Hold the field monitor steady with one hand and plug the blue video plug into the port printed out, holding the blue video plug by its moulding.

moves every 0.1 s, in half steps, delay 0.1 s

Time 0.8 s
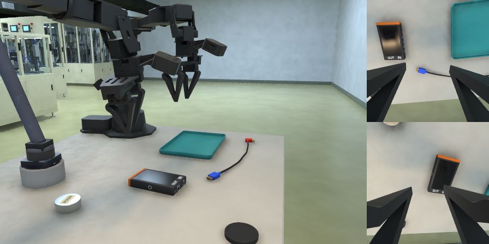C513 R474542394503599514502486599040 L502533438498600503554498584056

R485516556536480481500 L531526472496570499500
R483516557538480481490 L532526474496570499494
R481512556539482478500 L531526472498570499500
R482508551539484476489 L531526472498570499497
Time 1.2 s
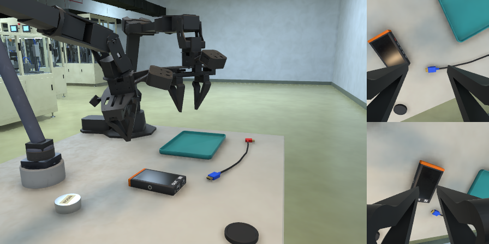C513 R472549402508595531489470595022 L506539434498600504584499555050

R482504545538486474500 L531524472498570499500
R485502540536488473493 L531524472498570501500
R487500535535490471500 L533524471498570499500
R488496529535492469495 L533526471498570499494
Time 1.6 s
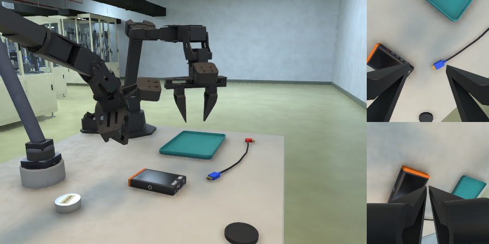C513 R469555409515586548477456587002 L509546431498600506599501515047

R490494522532494468500 L533526470496570499500
R491490513530496468500 L533526470496570499500
R495486506528498467500 L531530470496570499500
R498482499525498465500 L531534470498570499495
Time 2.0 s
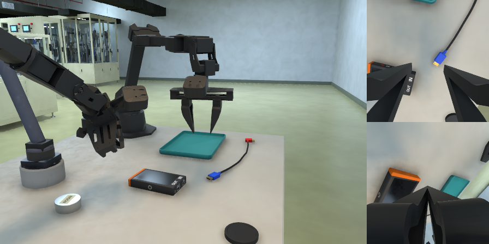C513 R467559412526575561466448579000 L514552427499600507596503473041

R498478494523500466500 L526542476498564501500
R499478490520502469500 L522550483498556501500
R505478482518504470500 L519550488498542501500
R499472484516502470500 L516542491498528499500
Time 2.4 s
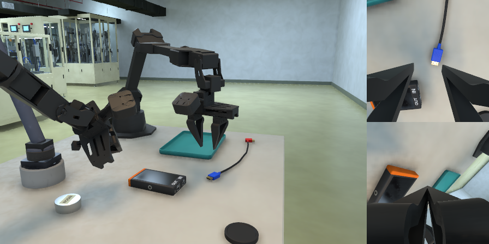C513 R467560410537564567458447574000 L517561424500600508580505440036

R497472484515502473500 L511534495498516499500
R501472483514502475500 L508522498
R504474486513502482500 L508510498
hold
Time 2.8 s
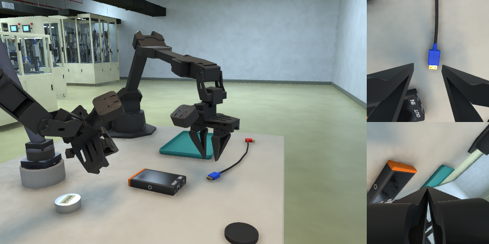C513 R467560406546555570452450571000 L518567423500600507573505432036

hold
R501474502
hold
hold
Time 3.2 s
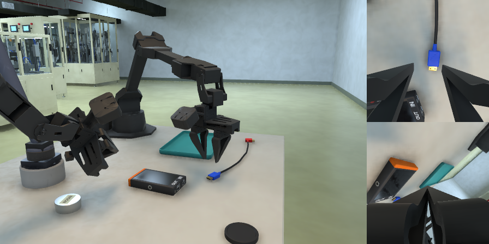C513 R467560406547553571450449571000 L518568423500600507573505432036

L506500498
L509512495497500497500
L513524494494502495500
L515536495494502495500
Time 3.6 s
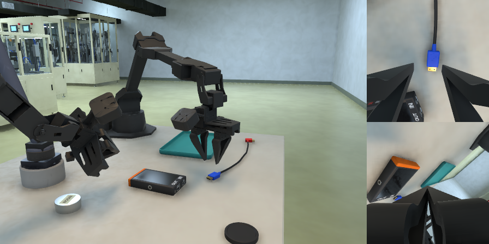C513 R467560406547553571451449571000 L518570423501600507573504432036

L515538495494502495500
R501474502505502496500 L514538498
L510528499
R499474504 L506518498
